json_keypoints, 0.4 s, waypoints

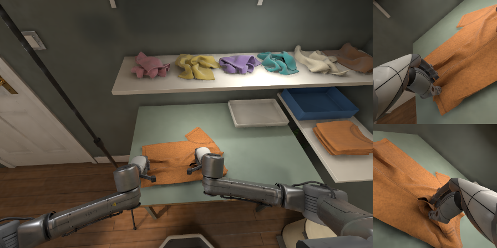R 497 -92 830, 0 0 -100, 100 8 0, 17, tips 16 33 134, 25 66 136, 6 65 135, -11 69 131. L 471 171 828, 0 0 -100, -100 0 0, 14, tips 16 -34 135, 25 -64 136, 6 -63 136, -11 -66 131. Base. Camera 132 -4 1574, 65 -4 -76, -6 -100 0
{"right": {"points": [496.6, -91.9, 949.6, 478.4, -93.2, 829.6, 515.1, -90.3, 829.7], "thumb": [15.6, 32.7, 134.1], "index": [25.1, 66.0, 135.6], "middle": [6.2, 65.3, 135.5], "ring": [-11.1, 68.7, 131.1]}, "left": {"points": [471.2, 171.8, 947.8, 454.3, 171.4, 827.8, 488.0, 171.5, 827.8], "thumb": [15.7, -33.5, 134.6], "index": [25.0, -64.0, 135.6], "middle": [6.2, -62.7, 135.7], "ring": [-11.1, -66.5, 131.1]}, "base": [0.0, 0.0, 0.000]}

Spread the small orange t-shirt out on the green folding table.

{"right": {"points": [496.3, -91.9, 949.5, 485.3, -92.6, 829.5, 507.7, -90.9, 829.6], "thumb": [17.0, 39.2, 134.1], "index": [25.2, 56.8, 135.7], "middle": [6.2, 57.1, 135.6], "ring": [-11.1, 62.1, 131.1]}, "left": {"points": [470.9, 171.9, 947.7, 460.8, 171.6, 827.7, 480.8, 171.6, 827.7], "thumb": [17.2, -42.0, 134.7], "index": [25.1, -54.7, 135.7], "middle": [6.2, -52.8, 135.8], "ring": [-11.1, -58.9, 131.1]}}
